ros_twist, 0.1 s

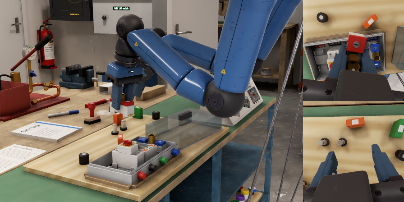R 619 -107 138, 37 7 -93, 17 -98 -1, 65. L 484 169 188, 22 -7 -97, -31 -95 0, 26. Base. Camera -200 1155 498, 49 -83 -25, -86 -51 -1

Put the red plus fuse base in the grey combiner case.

right_twist: {linear: {x: 0.129, y: -0.007, z: -0.076}, angular: {x: 0.01, y: 0.03, z: -0.07}}
right_gripper: {position: 0.065}
left_twist: {linear: {x: -0.115, y: 0.234, z: -0.097}, angular: {x: -0.01, y: 0.00, z: 0.64}}
left_gripper: {position: 0.000}
cmd_vel: {linear: {x: 0.000, y: 0.000}, angular: {z: 0.00}}
